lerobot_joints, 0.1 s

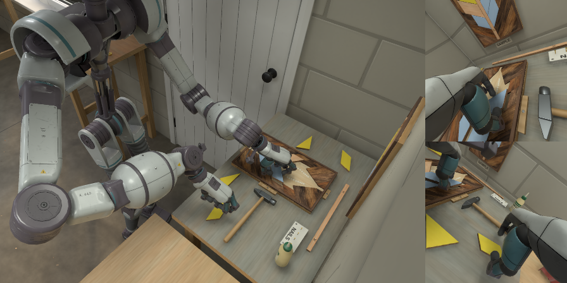R joints 76 52 -101 121 25 -70 90, 562 -150 901, 1 0 -100, 100 -5 1, 28, tips 24 25 133, 25 92 135, 9 55 92. L joints 30 12 -31 100 -15 -89 54, 701 104 894, 11 6 -99, -89 -45 -12, 19, tips 25 -30 134, 26 -84 135, 8 -55 80. Torso joints 569. Base. Camera 804 -719 1897, -30 62 -73, 89 46 3
{"right_j1.pos": 75.8, "right_j2.pos": 51.6, "right_j3.pos": -101.2, "right_j4.pos": 121.5, "right_j5.pos": 24.6, "right_j6.pos": -69.8, "right_j7.pos": 90.3, "right_grip.pos": 24, "right_thumb_x.pos": 24.3, "right_thumb_y.pos": 24.5, "right_thumb_z.pos": 133.2, "right_index_x.pos": 24.5, "right_index_y.pos": 91.6, "right_index_z.pos": 134.9, "right_middle_x.pos": 8.6, "right_middle_y.pos": 54.7, "right_middle_z.pos": 92.5, "left_j1.pos": 29.7, "left_j2.pos": 11.6, "left_j3.pos": -31.2, "left_j4.pos": 100.0, "left_j5.pos": -15.0, "left_j6.pos": -89.3, "left_j7.pos": 54.4, "left_grip.pos": 16, "left_thumb_x.pos": 24.6, "left_thumb_y.pos": -30.4, "left_thumb_z.pos": 134.1, "left_index_x.pos": 26.0, "left_index_y.pos": -83.9, "left_index_z.pos": 135.2, "left_middle_x.pos": 8.5, "left_middle_y.pos": -55.2, "left_middle_z.pos": 79.5, "t1.pos": 568.9, "forward.pos": 0.0, "left.pos": 0.0, "turn_left.pos": 0.0}

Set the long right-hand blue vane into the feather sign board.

{"right_j1.pos": 75.8, "right_j2.pos": 51.6, "right_j3.pos": -101.2, "right_j4.pos": 121.5, "right_j5.pos": 24.6, "right_j6.pos": -69.9, "right_j7.pos": 90.3, "right_grip.pos": 24, "right_thumb_x.pos": 24.4, "right_thumb_y.pos": 24.5, "right_thumb_z.pos": 133.2, "right_index_x.pos": 24.5, "right_index_y.pos": 91.6, "right_index_z.pos": 134.9, "right_middle_x.pos": 8.7, "right_middle_y.pos": 54.9, "right_middle_z.pos": 92.2, "left_j1.pos": 29.4, "left_j2.pos": 11.6, "left_j3.pos": -31.2, "left_j4.pos": 99.5, "left_j5.pos": -15.1, "left_j6.pos": -88.7, "left_j7.pos": 54.6, "left_grip.pos": 3, "left_thumb_x.pos": 25.4, "left_thumb_y.pos": -41.4, "left_thumb_z.pos": 130.3, "left_index_x.pos": 27.6, "left_index_y.pos": -73.3, "left_index_z.pos": 131.1, "left_middle_x.pos": 8.5, "left_middle_y.pos": -55.2, "left_middle_z.pos": 79.4, "t1.pos": 568.9, "forward.pos": 0.0, "left.pos": 0.1, "turn_left.pos": 0.0}
